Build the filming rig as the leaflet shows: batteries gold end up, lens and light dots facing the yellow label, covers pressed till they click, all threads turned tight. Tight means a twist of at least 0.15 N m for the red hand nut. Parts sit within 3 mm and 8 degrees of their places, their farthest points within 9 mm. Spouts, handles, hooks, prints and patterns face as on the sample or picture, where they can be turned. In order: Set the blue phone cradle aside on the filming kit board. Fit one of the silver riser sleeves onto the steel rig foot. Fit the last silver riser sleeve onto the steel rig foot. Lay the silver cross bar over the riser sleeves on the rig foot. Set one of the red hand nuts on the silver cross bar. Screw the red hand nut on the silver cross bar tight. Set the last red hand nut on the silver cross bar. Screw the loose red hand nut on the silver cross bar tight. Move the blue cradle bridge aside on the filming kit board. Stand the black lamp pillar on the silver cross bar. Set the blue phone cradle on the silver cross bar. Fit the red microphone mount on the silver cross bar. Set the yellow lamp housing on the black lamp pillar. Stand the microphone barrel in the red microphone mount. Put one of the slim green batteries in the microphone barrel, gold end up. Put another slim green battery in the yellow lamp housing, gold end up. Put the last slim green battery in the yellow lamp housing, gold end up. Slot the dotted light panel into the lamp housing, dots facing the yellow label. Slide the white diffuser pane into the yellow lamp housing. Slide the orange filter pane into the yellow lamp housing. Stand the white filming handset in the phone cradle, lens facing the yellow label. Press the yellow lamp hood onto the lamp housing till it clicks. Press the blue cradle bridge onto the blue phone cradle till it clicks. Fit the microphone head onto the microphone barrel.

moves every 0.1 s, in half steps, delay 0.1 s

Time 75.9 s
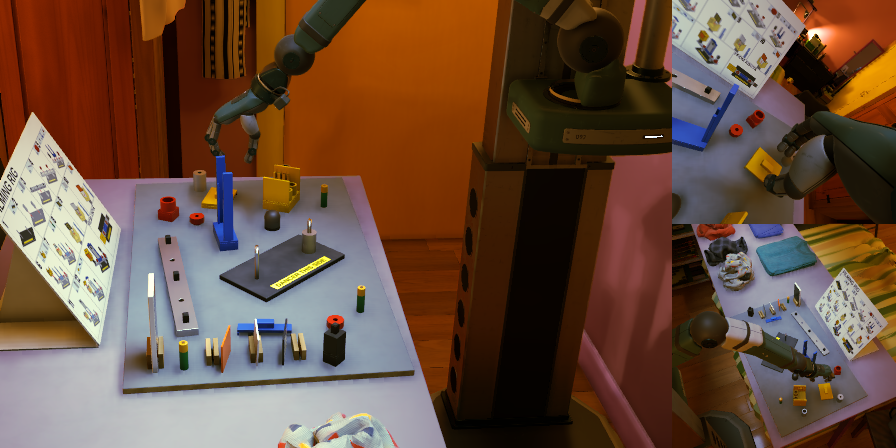C528 R452693686500600500401500514034t515523623i521571624m504574625e544578676

R424494574501510502500t500496501i500504501m500500501
R437520562501508502500
R451542548501506502500
R471554529i500501500
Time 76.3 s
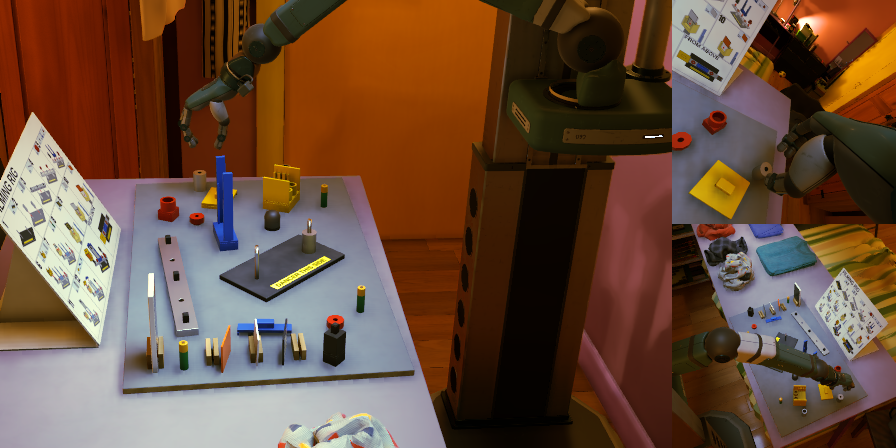C528 R437695700501600500402501521037t515521624i521574625m504574626e538590682

R486554515
R495544506t500499500
R499532502
R500518500
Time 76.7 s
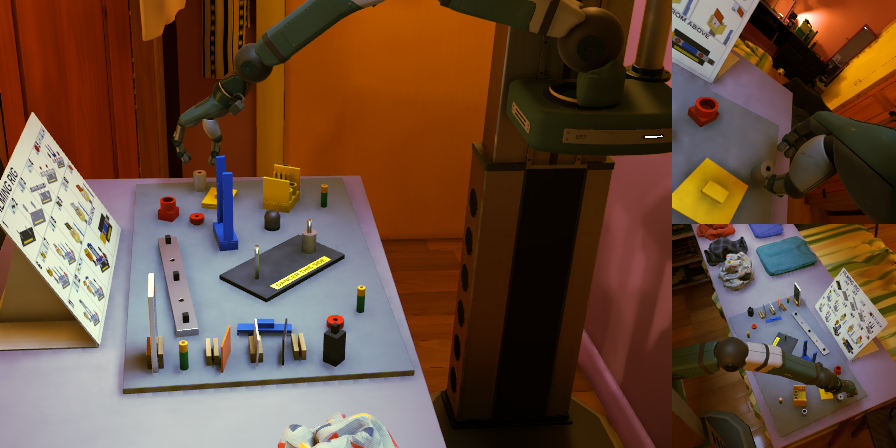C528 R434705703500600500402500521039t515520624i521574625m504574626e534602685

R502506499
hold
hold
hold
R500510500
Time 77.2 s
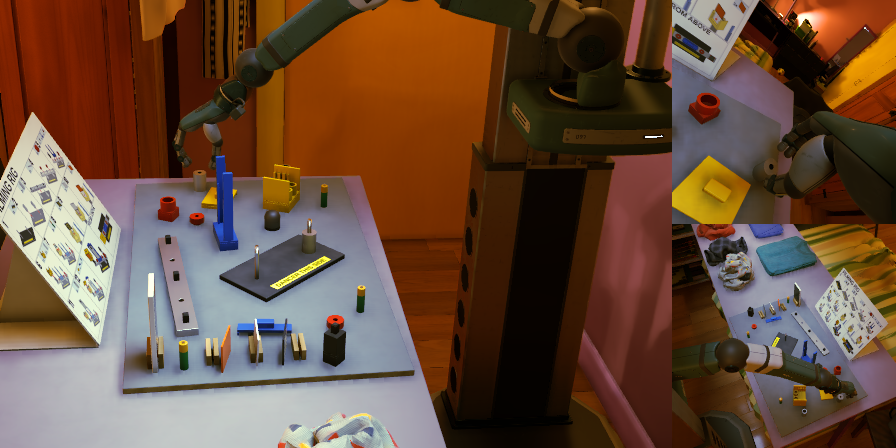C528 R434706703500600500402500521039t515520624i521574625m504574626e534603685

R500520500
R500526500
R500528500
R500522500
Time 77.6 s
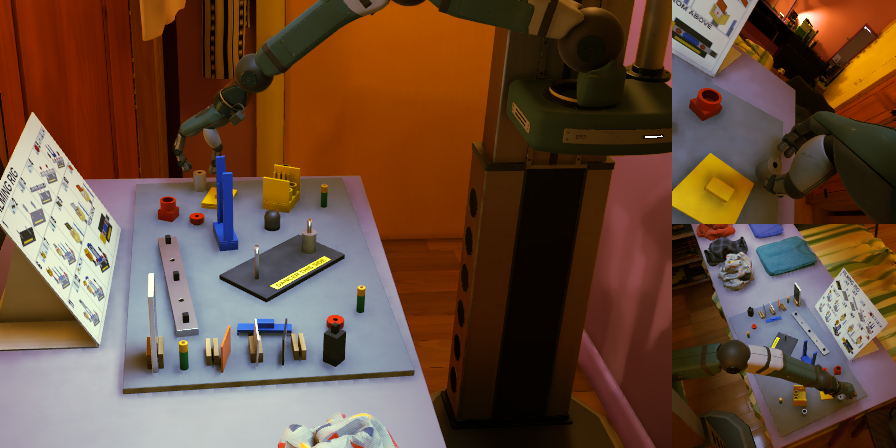C528 R434710703500600500402500521039t515520624i521574625m504574626e533606685

R500516500
R500508500
hold
hold
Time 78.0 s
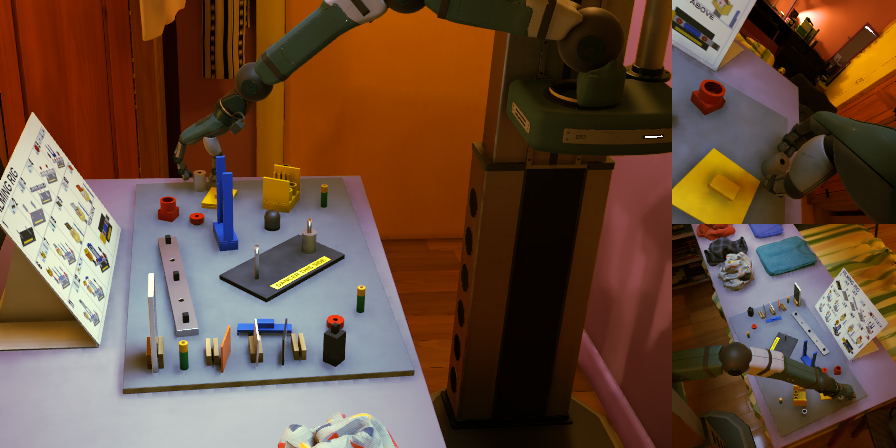C528 R434713703500600500402500521039t515520624i521574625m504574626e532609685

Rt500505500i500496500m500494499
hold
Ri500496500m500494500
Rt500504500i500496500m500496500
Rt500504500i500496500m500496500
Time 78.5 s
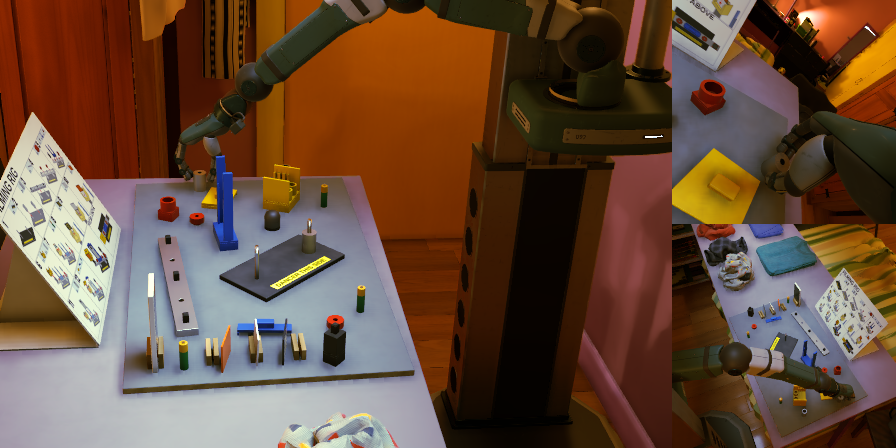C528 R434713703500600500402500521030t515524624i521570625m505568625e532608685

Ri500496500m500495500
Rt500504500i500496500m500495500
Rt500504500i500496500m500495500
Rt500499500i500496500m499500500
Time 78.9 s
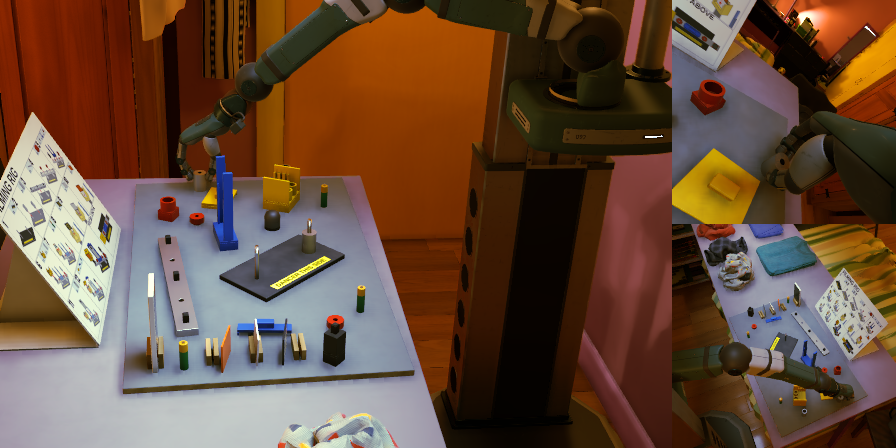C528 R434713703500600500402500521022t515527624i521566625m505563625e532608685

Rt500502500i500499500m500499500
Rt500508498i500497499m500498499
Rt501513496i500495498m500496498
Rt501510497i500496498
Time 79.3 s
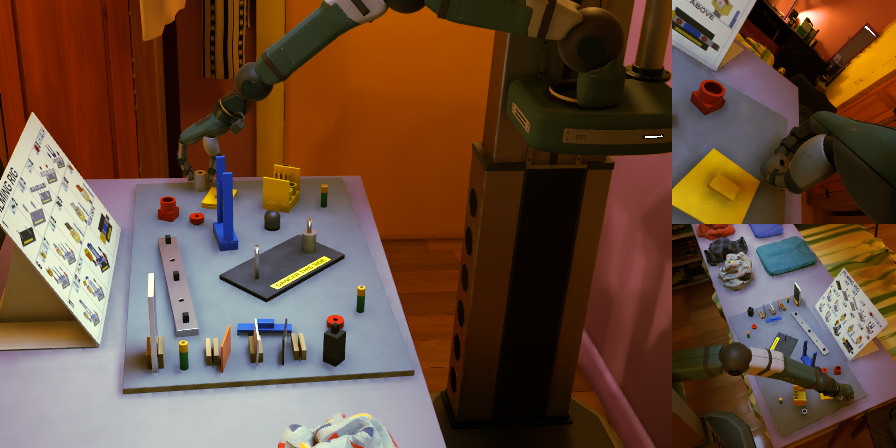C528 R434713703500600500402500521021t515527625i521564625m504562626e532608685

Rt501509498i500494499m500496499
Ri500494499
hold
Rt500509498
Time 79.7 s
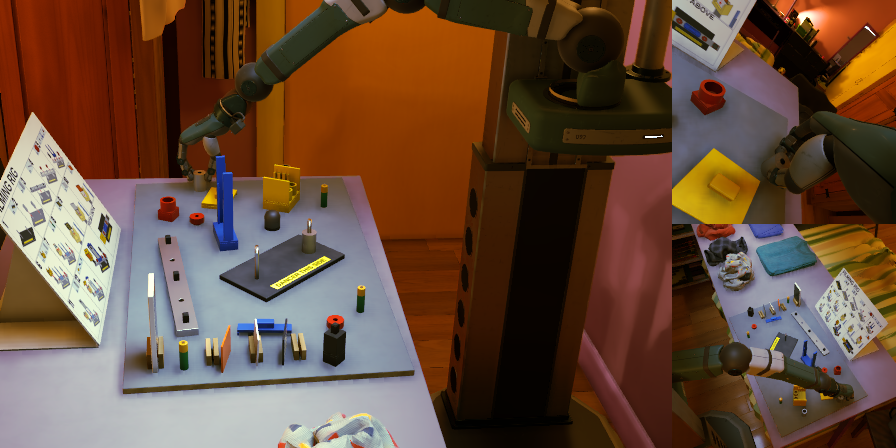C528 R434713703500600500402500521019t516529624i521564625m504562625e532608685

R500492500
R500474500
R500450500
R502430499
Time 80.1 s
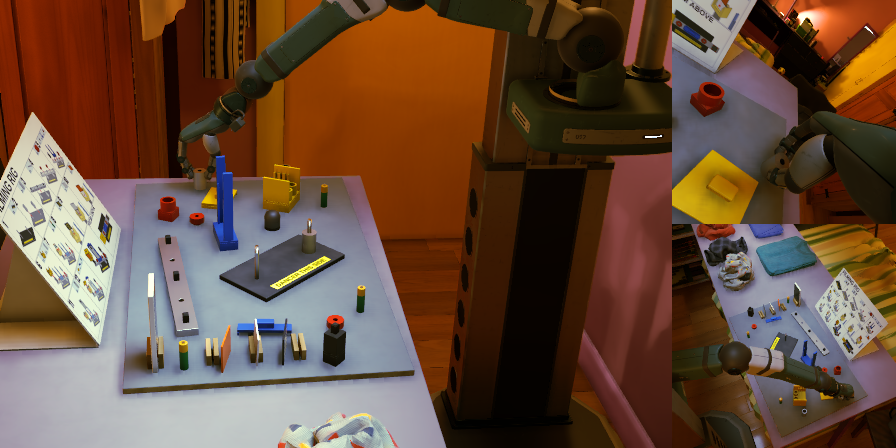C528 R434711703500600500402500521019t515529624i521564625m504562626e533607685

R500412500t501511497i499494498m500496498
R500400500t501512497i499493498m500495498
R501394498t501513497i499492498
R504394493
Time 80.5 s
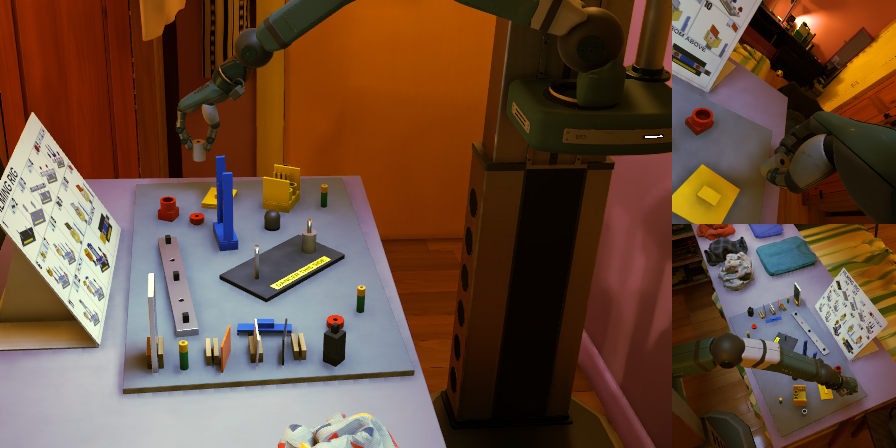C528 R434693703500600500402500521019t515529624i521564625m504562625e536594684

R511402474499496498500m501495498
R520416448499492498500i500492497
R528438425500490500500
R534464411500486500500
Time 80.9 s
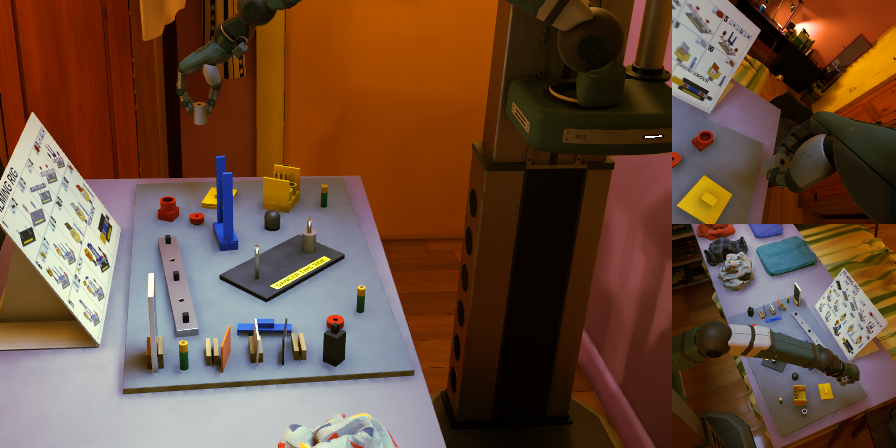C528 R436673697500600500402500519018t515529624i521563625m504562625e543580680

R538484401500484500500
R539494399499484498500
R540496396499484498500
R540496396500484500500
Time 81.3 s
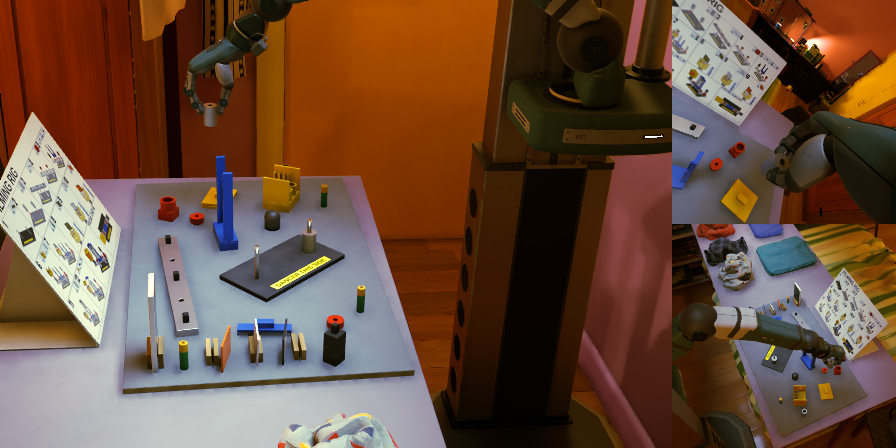C528 R444668677500600500400500508018t515529624i521563625m504562625e549570672

R538498395500482500500t501512497i499493498
R538498395499482498500t501513496
R538496395499482498500t501512497
R540496396500482500500t501510497i499494498m500496498
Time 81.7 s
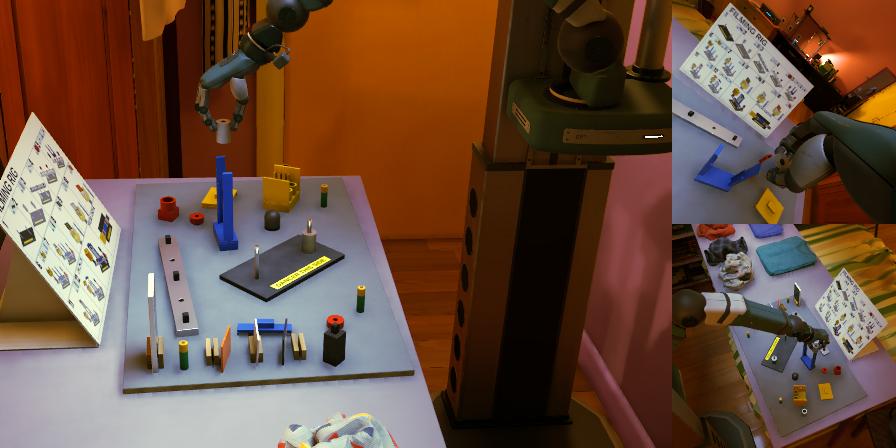C528 R452667656500600500400500495018t515529624i521563625m504562625e554565664

R540496396500482500500
R540496394500482500500m500496499
R540500394500480500500
R540506394499480498500
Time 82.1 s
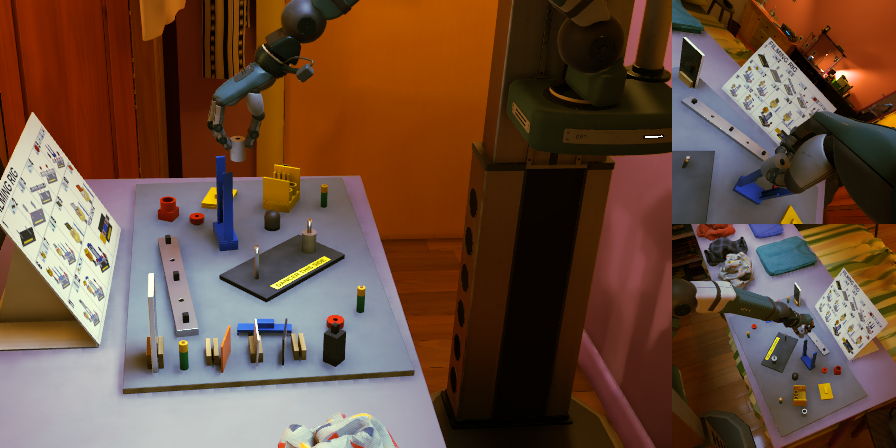C528 R461666634500600500402500481019t516529624i520564625m504562625e558562656

R536524404499482498500
R531552420498486501500
R522572441498490501500t501512497i500493498m501496498
R513578467t500510497
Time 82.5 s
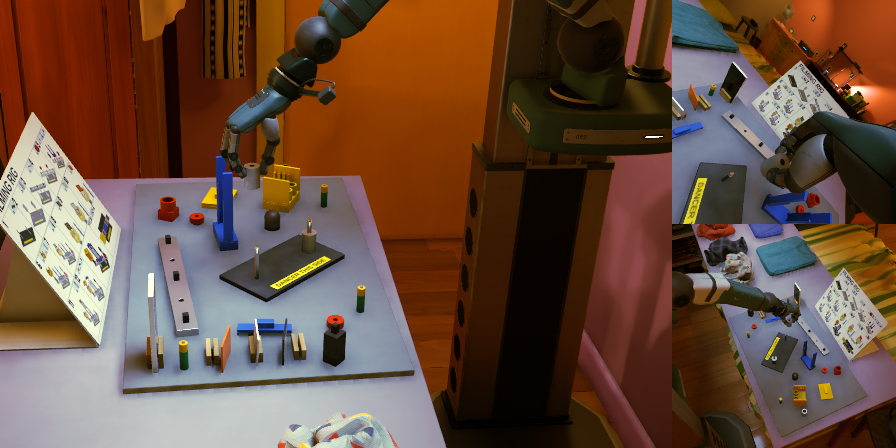C528 R468672615500600500405500468019t516529624i520564625m504562626e559563649

R506574486500498500500t500509498i500495499
R503562495
R501548498
R500534500
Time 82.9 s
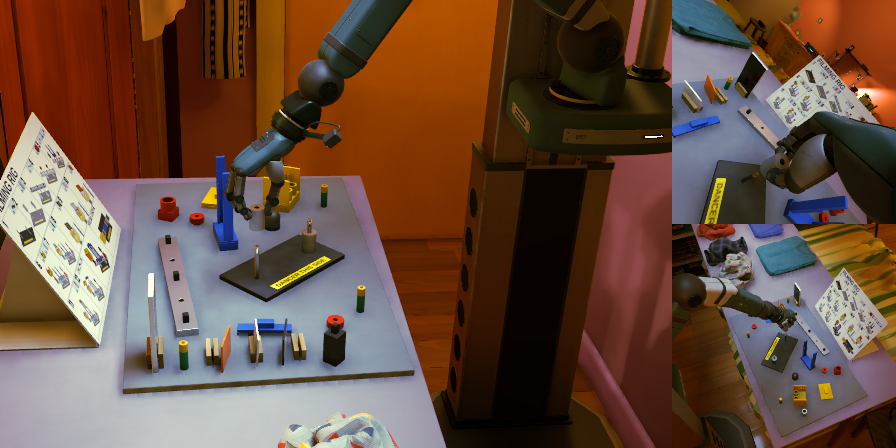C528 R470688610500600500406500466019t516529624i521564625m505562625e552571645

R500520500
R500508500
hold
hold
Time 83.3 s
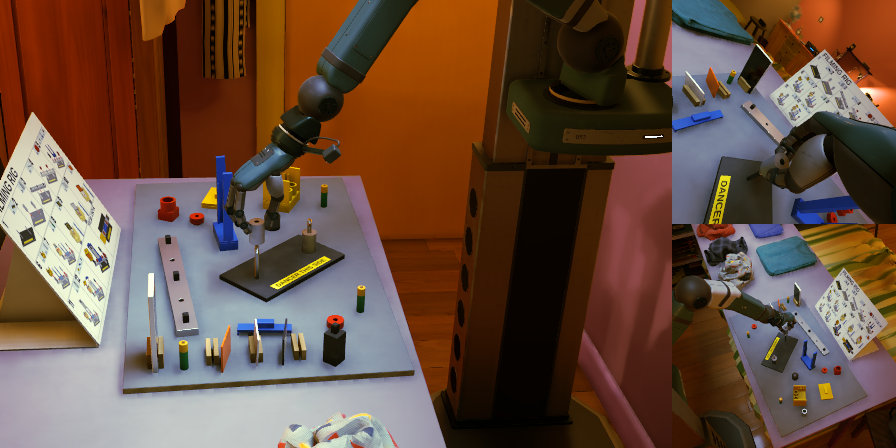C528 R470693610500600500406500466019t516529624i521564625m505562625e550574644

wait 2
R500500500
R500502500
R500504500501500502500
R501506502
R501506502501498502500
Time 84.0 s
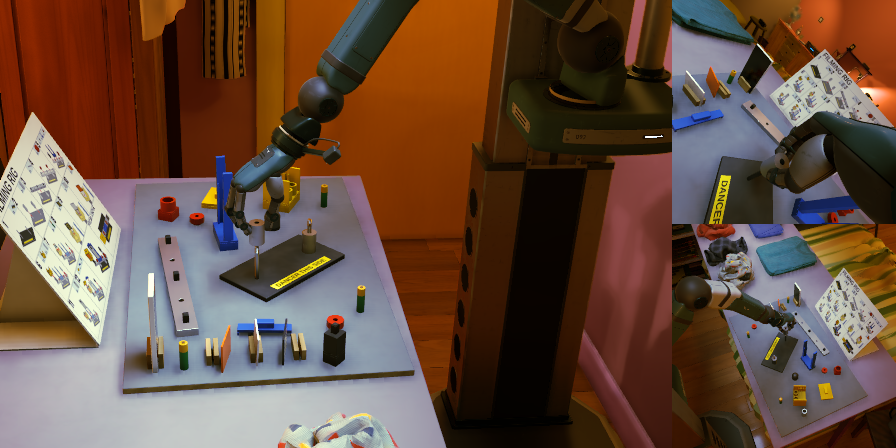C528 R470693610500600500406499466019t516529624i521564625m505562625e550574644

R500508500
R500510500500500500500
R500510500
R500508500
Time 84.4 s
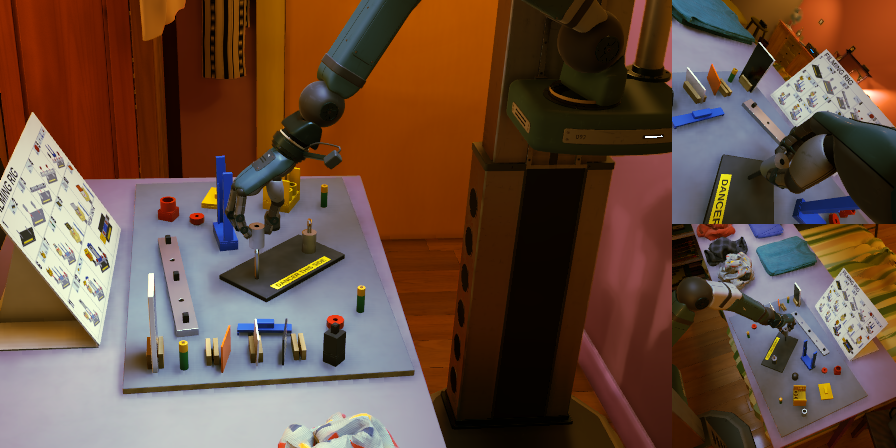C528 R470695610499600500406499465019t516529624i521564625m505562625e549575643

R500508500
R500510500
R500510500
R500508500
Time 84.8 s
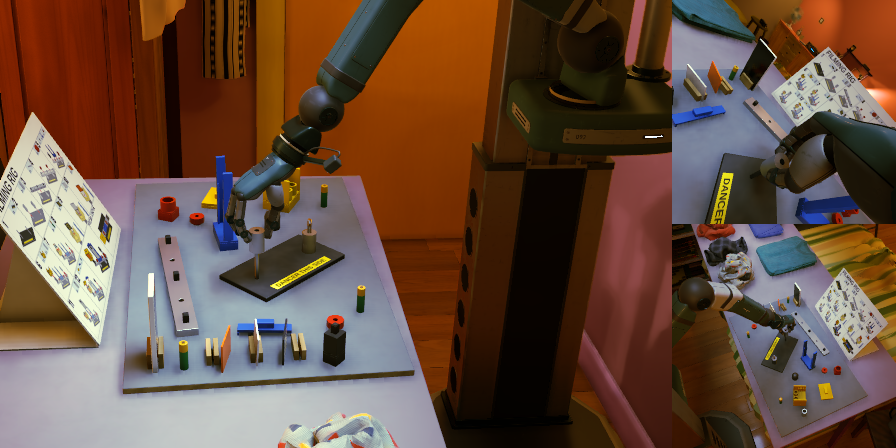C528 R470697611499600500406499465019t516529624i521564625m505562625e548576643

R500508500
R500506500
hold
hold
